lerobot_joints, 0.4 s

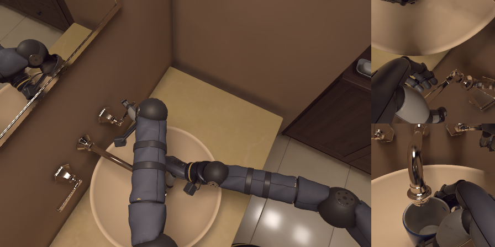R joints 66 -14 -91 40 -94 15 -146, 592 298 943, -17 67 -72, 91 39 15, 72, tips 14 -1 125, 20 86 125, 4 85 125, -13 101 122, -29 104 102. L joints 86 20 -89 37 70 -62 -128, 812 307 1053, 83 40 -40, 30 29 91, 42, tips 15 -18 124, 21 -75 125, 4 -75 125, -12 -76 122, -28 -78 109. Torso joints 768. Camera 417 266 1784, 37 -14 -92, -30 -95 3
{"right_j1.pos": 66.1, "right_j2.pos": -14.3, "right_j3.pos": -91.3, "right_j4.pos": 40.4, "right_j5.pos": -94.2, "right_j6.pos": 15.2, "right_j7.pos": -145.9, "right_grip.pos": 75, "right_thumb_x.pos": 14.3, "right_thumb_y.pos": -1.0, "right_thumb_z.pos": 124.7, "right_index_x.pos": 20.3, "right_index_y.pos": 86.4, "right_index_z.pos": 125.4, "right_middle_x.pos": 3.7, "right_middle_y.pos": 84.8, "right_middle_z.pos": 125.4, "right_ring_x.pos": -13.1, "right_ring_y.pos": 101.3, "right_ring_z.pos": 121.7, "right_little_x.pos": -28.6, "right_little_y.pos": 104.1, "right_little_z.pos": 102.3, "left_j1.pos": 85.9, "left_j2.pos": 19.9, "left_j3.pos": -88.5, "left_j4.pos": 36.7, "left_j5.pos": 69.8, "left_j6.pos": -62.3, "left_j7.pos": -127.7, "left_grip.pos": 43, "left_thumb_x.pos": 15.2, "left_thumb_y.pos": -18.4, "left_thumb_z.pos": 124.0, "left_index_x.pos": 20.9, "left_index_y.pos": -74.7, "left_index_z.pos": 125.1, "left_middle_x.pos": 4.1, "left_middle_y.pos": -75.2, "left_middle_z.pos": 125.3, "left_ring_x.pos": -12.4, "left_ring_y.pos": -75.7, "left_ring_z.pos": 121.7, "left_little_x.pos": -27.5, "left_little_y.pos": -78.0, "left_little_z.pos": 109.3, "t1.pos": 768.0}

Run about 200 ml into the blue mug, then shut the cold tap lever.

{"right_j1.pos": 66.4, "right_j2.pos": -14.1, "right_j3.pos": -91.7, "right_j4.pos": 41.0, "right_j5.pos": -95.0, "right_j6.pos": 15.1, "right_j7.pos": -144.5, "right_grip.pos": 59, "right_thumb_x.pos": 16.0, "right_thumb_y.pos": 37.0, "right_thumb_z.pos": 121.7, "right_index_x.pos": 20.1, "right_index_y.pos": 66.0, "right_index_z.pos": 123.4, "right_middle_x.pos": 4.0, "right_middle_y.pos": 73.3, "right_middle_z.pos": 123.6, "right_ring_x.pos": -13.2, "right_ring_y.pos": 97.2, "right_ring_z.pos": 122.6, "right_little_x.pos": -28.1, "right_little_y.pos": 102.6, "right_little_z.pos": 103.1, "left_j1.pos": 86.1, "left_j2.pos": 20.0, "left_j3.pos": -88.6, "left_j4.pos": 37.0, "left_j5.pos": 69.7, "left_j6.pos": -62.5, "left_j7.pos": -127.5, "left_grip.pos": 43, "left_thumb_x.pos": 15.3, "left_thumb_y.pos": -18.1, "left_thumb_z.pos": 124.0, "left_index_x.pos": 20.9, "left_index_y.pos": -74.8, "left_index_z.pos": 125.1, "left_middle_x.pos": 4.1, "left_middle_y.pos": -74.7, "left_middle_z.pos": 125.3, "left_ring_x.pos": -12.4, "left_ring_y.pos": -75.5, "left_ring_z.pos": 121.7, "left_little_x.pos": -27.5, "left_little_y.pos": -77.2, "left_little_z.pos": 109.3, "t1.pos": 768.1}
